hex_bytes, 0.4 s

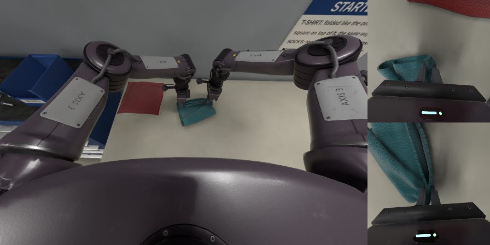R 147 611 454, -11 99 -2, 0 2 100, 9. L -15 619 437, -3 100 -2, 0 2 100, 13. Base. Head 0 63. Camera 658, 0 89 45, 100 0 0

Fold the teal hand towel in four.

80381180C7DE8027F4F2B7F88198077D57FF7FCED7800800800800800
